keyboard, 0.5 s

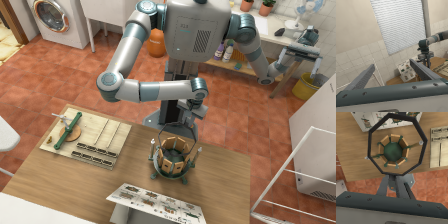R 182 843 561, 0 100 1, -86 0 52, 22. L 606 543 678, -54 7 -84, -82 16 55, 128. Base. Camera 1148, 8 80 60, 99 -11 0

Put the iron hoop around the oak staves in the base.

R> f63 q1 x22 L> a1
